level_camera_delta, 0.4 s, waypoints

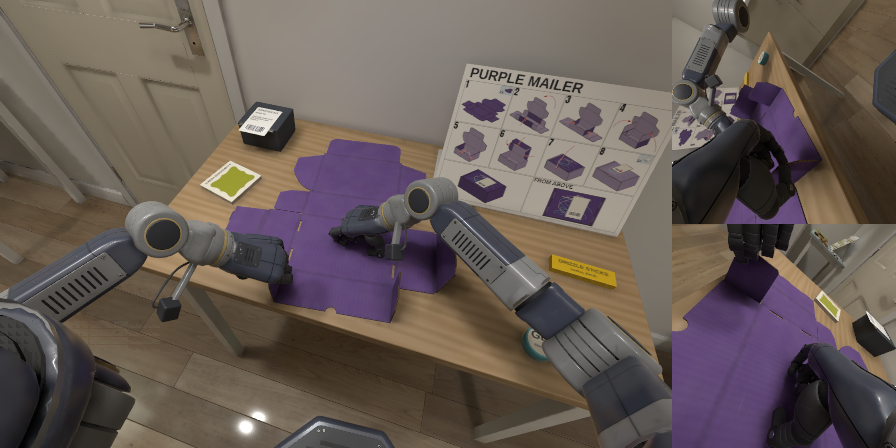R 46 606 402, 0 100 1, -92 -1 39, 30, tips 15 16 107, 16 78 108, 6 44 74, -10 40 66, -22 39 59. L -119 551 305, 7 94 33, -99 1 17, 0, tips 18 -37 106, 19 -51 108, 6 -44 72, -9 -40 64, -22 -39 57. Base. Head 12 52. Camera 1385, 0 79 62, 100 0 0

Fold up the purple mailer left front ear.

R500518497499500500501t503499501i499501502m500500500r500500500l500500501 L501493513493500502501t503481488i504518485m500500495r499500496l501499497 B500500500
